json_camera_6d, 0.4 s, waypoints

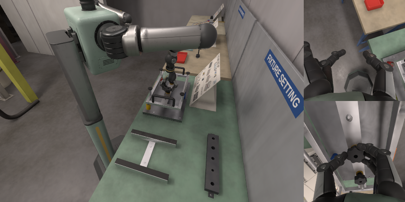R 121 -89 1064, 1 74 67, -92 -26 30, 39, tips 0 -26 144, 23 15 143, 0 31 147, -23 24 146. L -78 -479 1355, 41 32 86, 76 40 -51, 44, tips 0 31 145, 23 -102 129, 0 -30 147, -23 -100 132. Base. Camera 772, -2 -75 -66
{"right": {"position": [0.121, -0.089, 1.064], "rotation": [-0.395, 0.621, -0.677, -0.918, -0.257, 0.301], "gripper": 0.039, "thumb": [0.000, -0.026, 0.144], "index": [0.023, 0.015, 0.143], "middle": [0.000, 0.031, 0.147], "ring": [-0.023, 0.024, 0.146]}, "left": {"position": [-0.078, -0.479, 1.355], "rotation": [0.507, -0.859, 0.077, 0.759, 0.402, -0.512], "gripper": 0.044, "thumb": [0.000, 0.031, 0.145], "index": [0.023, -0.102, 0.129], "middle": [0.000, -0.030, 0.147], "ring": [-0.023, -0.100, 0.132]}, "base": [0.000, 0.000, 0.000]}

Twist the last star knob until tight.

{"right": {"position": [0.119, -0.091, 1.066], "rotation": [-0.980, 0.164, -0.114, -0.194, -0.652, 0.733], "gripper": 0.024, "thumb": [0.000, -0.001, 0.134], "index": [0.023, 0.017, 0.145], "middle": [0.000, 0.008, 0.141], "ring": [-0.023, 0.009, 0.141]}, "left": {"position": [-0.078, -0.479, 1.357], "rotation": [0.507, -0.858, 0.079, 0.759, 0.401, -0.513], "gripper": 0.044, "thumb": [0.000, 0.031, 0.145], "index": [0.023, -0.102, 0.129], "middle": [0.000, -0.030, 0.147], "ring": [-0.023, -0.104, 0.128]}, "base": [0.000, 0.000, 0.000]}
